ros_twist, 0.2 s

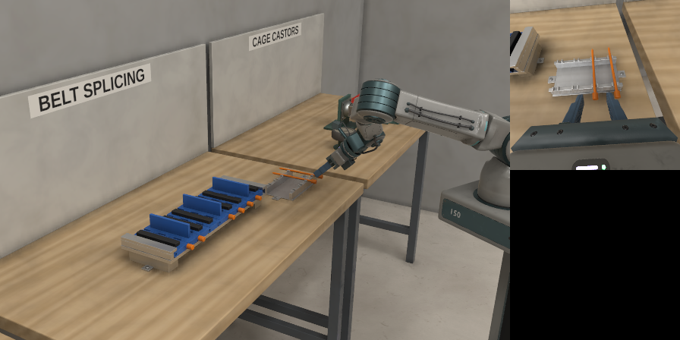R 251 -554 73, 33 -63 -70, -88 -47 1, 42. Base. Camera 1429 899 802, -50 -79 -36, -85 53 0

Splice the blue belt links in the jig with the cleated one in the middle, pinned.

twist: {linear: {x: -0.005, y: -0.003, z: 0.001}, angular: {x: 0.00, y: 0.00, z: 0.00}}
gripper: {position: 0.042}
cmd_vel: {linear: {x: 0.000, y: 0.000}, angular: {z: 0.00}}
